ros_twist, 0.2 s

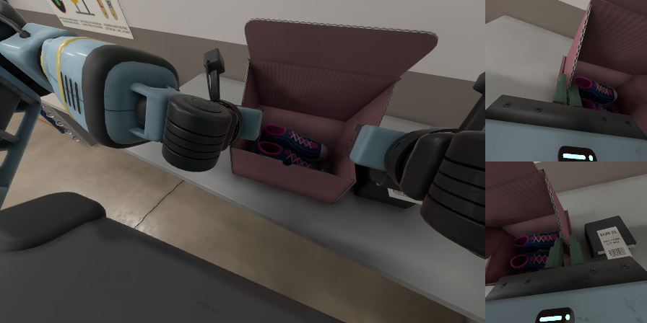R 487 -117 183, 84 0 -54, -1 -100 -1, 14. L 518 131 166, 90 1 -44, 2 -100 1, 2. Base. Camera 210 26 385, 59 22 -77, 34 -94 0

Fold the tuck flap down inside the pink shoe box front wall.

right_twist: {linear: {x: -0.102, y: -0.006, z: 0.104}, angular: {x: -0.01, y: 0.48, z: 0.22}}
right_gripper: {position: 0.014}
left_twist: {linear: {x: 0.000, y: 0.000, z: 0.000}, angular: {x: 0.00, y: 0.00, z: 0.00}}
left_gripper: {position: 0.000}
cmd_vel: {linear: {x: 0.000, y: 0.000}, angular: {z: 0.00}}
